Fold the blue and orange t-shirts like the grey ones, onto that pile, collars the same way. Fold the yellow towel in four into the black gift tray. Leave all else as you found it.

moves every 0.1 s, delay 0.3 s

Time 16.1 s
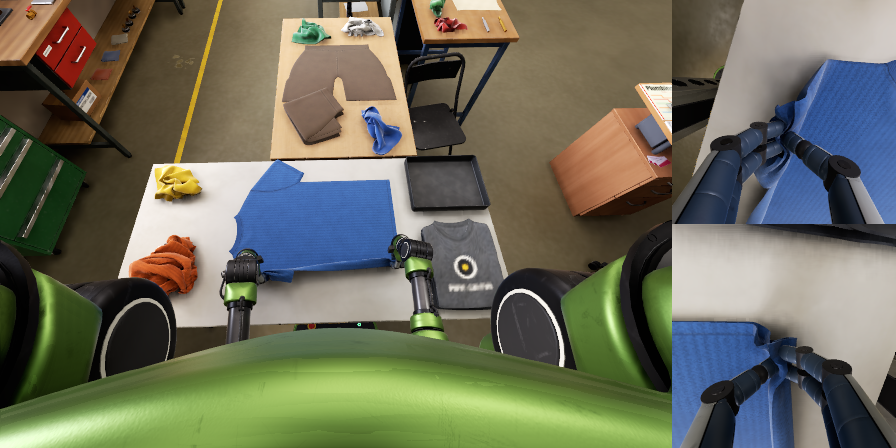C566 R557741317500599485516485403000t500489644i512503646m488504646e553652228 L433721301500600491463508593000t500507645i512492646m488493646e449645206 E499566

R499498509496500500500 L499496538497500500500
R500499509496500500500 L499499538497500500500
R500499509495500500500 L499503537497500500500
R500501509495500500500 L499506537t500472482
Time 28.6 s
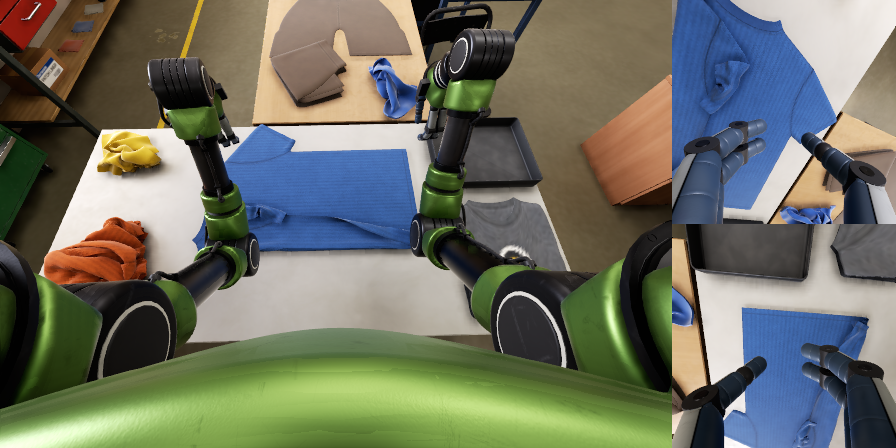C566 R555625373500600500520500402037t500472645i512527646m488526646e557637302 L431625370500599517464484592038t500528645i512473646m488473647e441641292 E499566

hold
hold
R500511505500499500500t500503500i500497500m500498500 L500511512499501500500t500497500i500503500m500503500
R501522510500498500500t500506498i500496499m500496499 L501522524498502501500t500496499
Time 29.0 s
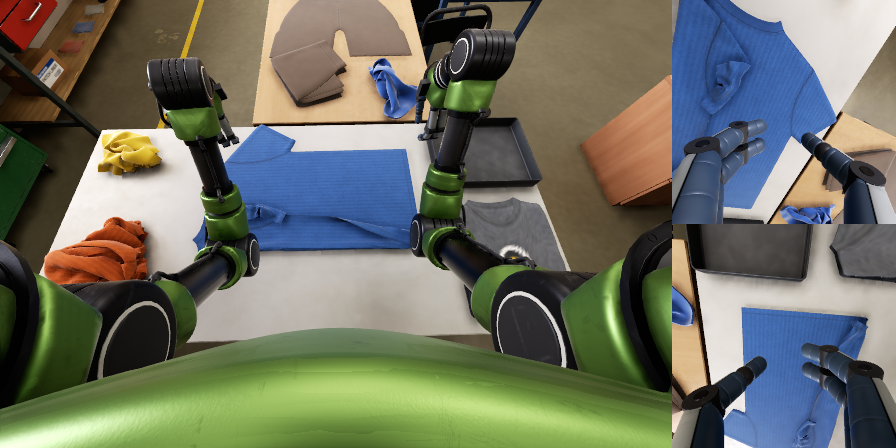C566 R555625373500600500520500402037t500472645i512527646m488526646e557637302 L431625370500598517464484592038t500528645i512473646m488473647e441642292 E499566

R501532514t500502500i500498500m500498500 L501532534497503501500t500488497i500509498m500509498
R501535516t500508498i500494499m500494499 L502535538497503501500t500497500i500502500m500502500
R501536517t500499501i500500501m500500501 L502536539497503500500t500502501i500499500m500499500
R501536516501499500500t500505499i500496499m500496499 L502536539497503500500i500497501m500497501
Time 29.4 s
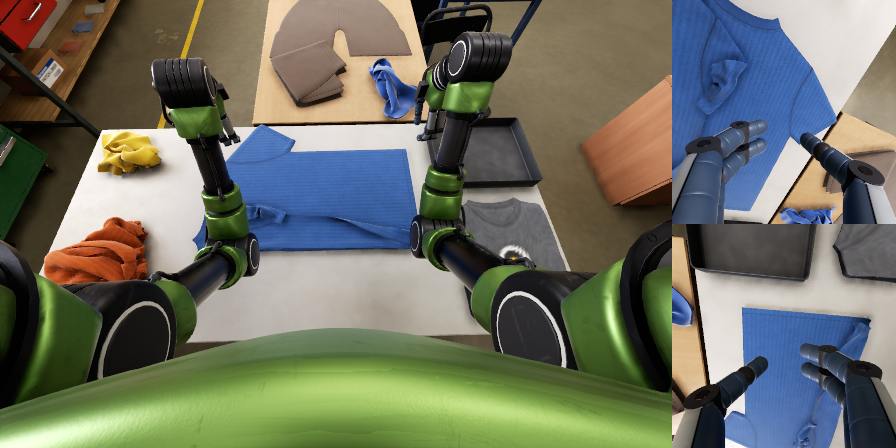C566 R555628375500600500521500402032t500475645i512525646m488525646e557637301 L431628373500599516464485592034t500525645i512475646m488475647e441641293 E499566

R501536516t500496502i500502501m500502501 L501536538497503500500
R501535516t500497501 L501535538497503500500
R502535516t500496501 L501535538497503500500t500501500
R502536516 L501535539497503500500
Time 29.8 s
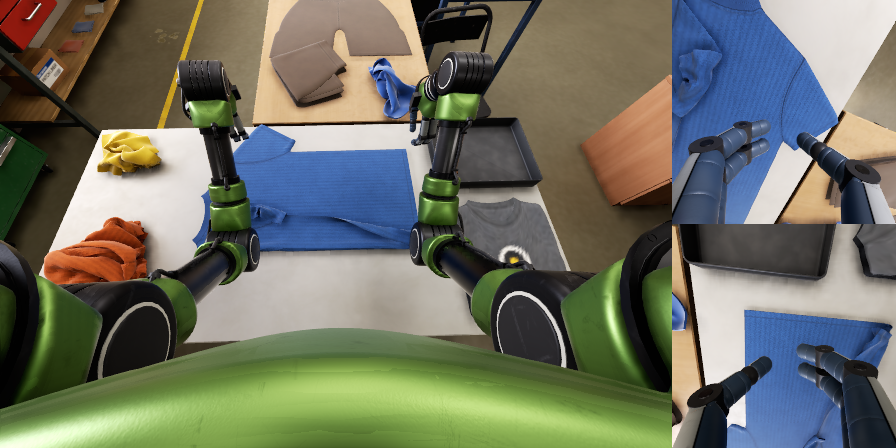C566 R556640380500600499522499402026t500478644i512522646m488522646e557640297 L432640386500599512468489594030t500523645i512477646m488477646e442640295 E499566

R501535517 L502536539497503500500
R501535517 L502535539497503500500
R501535517 L502536538497503500500
R501535516 L501535539498503500500
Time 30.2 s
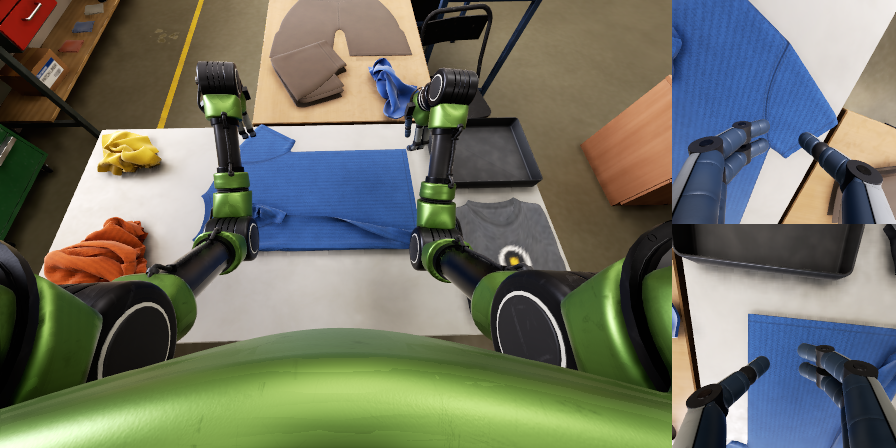C566 R556653387500600499522500403031t500475645i512523647m488523647e557641295 L432653400500600506471494596032t500525645i512476646m488476647e441634303 E499566

R501535516 L501535539498503500500
R501533515 L501533537498503500500
R501524511501499500500 L500523526
hold
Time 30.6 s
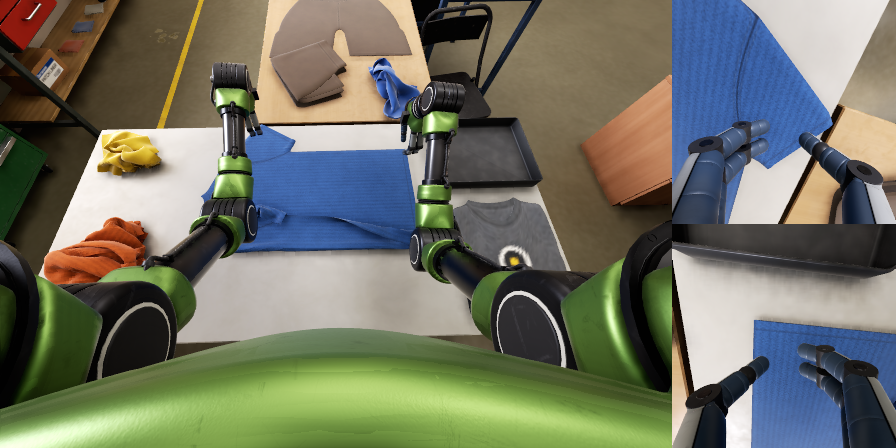C566 R557665393500600500522500403031t500475646i512523647m488523647e557641295 L433666414500600502475498597032t500525645i512476646m488476647e441626312 E499566

hold
hold
L500499499
hold
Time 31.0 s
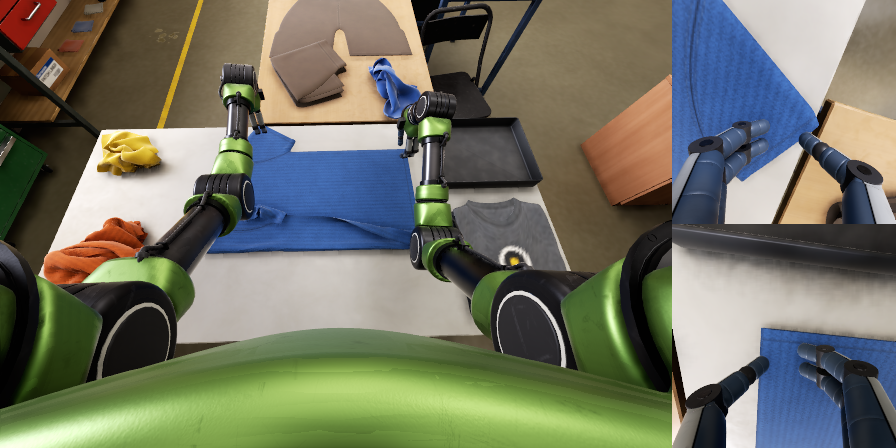C566 R557673396500600500523500403031t500475646i512523647m488523647e557641295 L433673421500600499477501597032t500525645i512476646m488476647e441620317 E499566

hold
R499504502 L500503500
R499508505 L500508500
R499511507 L499511500
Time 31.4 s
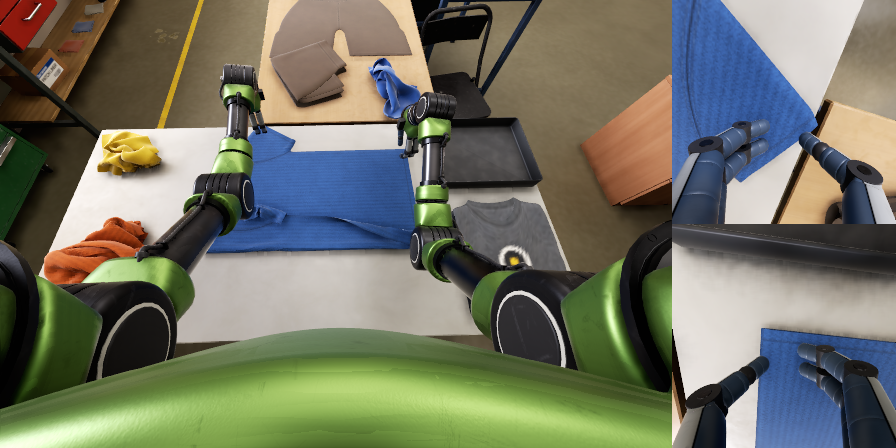C566 R557673396500600500523500403031t500475646i512523647m488523647e557641295 L433673422500600500477500597032t500525645i512476646m488476647e441620318 E499566

R499512508 L499512501
R499513508 L499513501
R499512507 L500512501
R499508505 L500509500
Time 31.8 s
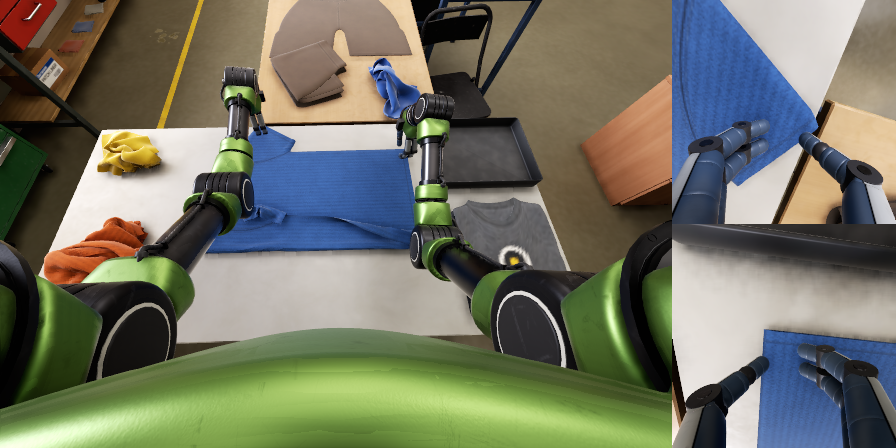C566 R557676398500600500523500403031t500475646i512523647m488523647e557640297 L433676423500600500477500597032t500525645i512476646m488476647e441619319 E499566

R499504502
hold
hold
hold
